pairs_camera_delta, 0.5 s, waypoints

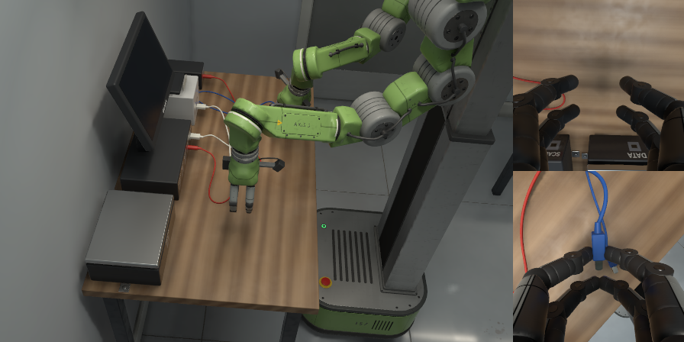R 88 -155 1533, -16 45 88, 78 -48 39, 7, tips 19 -11 147, 18 12 147, -18 6 145, -18 -5 146. L -34 66 1269, -6 68 73, -6 72 -69, 42, tips 18 29 147, 18 -29 147, -18 -29 146, -18 29 146. Base. Camera 1086, 6 -68 -73

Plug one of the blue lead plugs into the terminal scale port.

R: position x=-30 y=-48 z=+26 rotation rx=+6.3 ry=-4.3 rz=+39.4 grip=-7 thumb thumb_x=+0 thumb_y=+15 thumb_z=-7 index index_x=+0 index_y=-22 index_z=-10 middle middle_x=+0 middle_y=-17 middle_z=-9 ring ring_x=+0 ring_y=+17 ring_z=-9 | L: position x=+19 y=-106 z=+29 rotation rx=-0.7 ry=-5.7 rz=-3.3 grip=-1 thumb thumb_x=+0 thumb_y=-1 thumb_z=+0 index index_x=+0 index_y=+1 index_z=+0 middle middle_x=+0 middle_y=+1 middle_z=+0 ring ring_x=+0 ring_y=-1 ring_z=+0 | base forward=+0 left=+0 turn_left=+0.0
